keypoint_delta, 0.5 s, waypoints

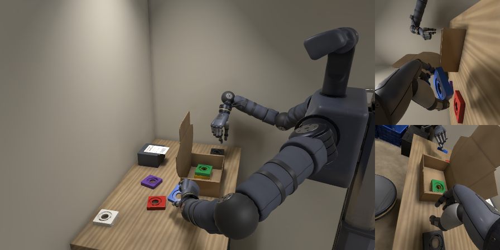R 183 636 1326, 13 99 -10, -63 0 -78, 13, tips 15 27 124, 15 66 125, 6 43 74, -10 40 66, -21 39 60. L -27 681 920, -54 58 61, -52 34 -78, 48, tips 15 -4 125, 15 -89 126, 6 -45 62, -10 -42 56, -22 -41 51. Base. Camera 1618, 0 39 92, 100 0 0

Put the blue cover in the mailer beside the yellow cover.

R499500500498500495504500502t500500500i500501500m500501500r500501500l500499499 L595462669476487448448526437t501480499i502520499m500501500r500500500l500500500 B500500500
